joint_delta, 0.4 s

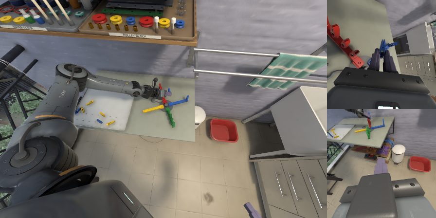R joints -16 113 -56 127 35 27 57, 309 -327 229, 49 76 -43, 84 -55 0, 0. L joints 72 61 -113 92 2 -9 -53, 609 314 114, 72 -34 -61, 6 -84 53, 15. Torso joints 514. Base. Camera 209 40 807, 35 29 -89, 63 -77 0

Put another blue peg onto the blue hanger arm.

R500500499500500500500500 L465332444322669572131485 B500500500
